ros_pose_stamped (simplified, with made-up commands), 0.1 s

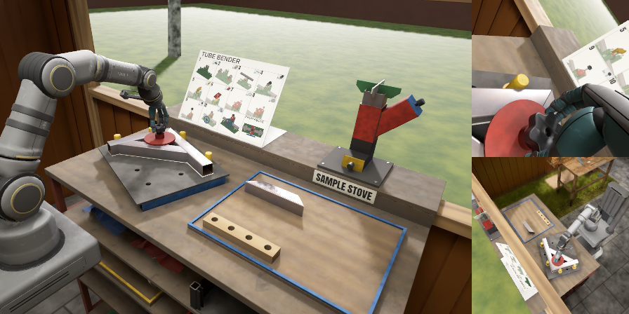R 578 120 124, -10 -6 -99, 93 35 -12, 52, tips 13 7 105, 18 72 106, 3 71 106. Base. Camera -134 -716 604, 72 50 -48, 59 -81 4
pose: {position: {x: 0.5782, y: 0.1204, z: 0.1243}, orientation: {x: -0.569, y: -0.820, z: 0.052, w: 0.026}}
gripper: {position: 0.0515}
thumb: {thumb_x: 0.0127, thumb_y: 0.0073, thumb_z: 0.1046}
index: {index_x: 0.0182, index_y: 0.0715, index_z: 0.1056}
middle: {middle_x: 0.0029, middle_y: 0.0714, middle_z: 0.1057}
base: {forward: 0.0000, left: 0.0000, turn_left: 0.000}

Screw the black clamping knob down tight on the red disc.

pose: {position: {x: 0.5792, y: 0.1201, z: 0.1247}, orientation: {x: -0.308, y: -0.950, z: 0.053, w: 0.018}}
gripper: {position: 0.0518}
thumb: {thumb_x: 0.0127, thumb_y: 0.0076, thumb_z: 0.1047}
index: {index_x: 0.0181, index_y: 0.0711, index_z: 0.1055}
middle: {middle_x: 0.0030, middle_y: 0.0710, middle_z: 0.1057}
base: {forward: -0.0001, left: 0.0000, turn_left: 0.000}
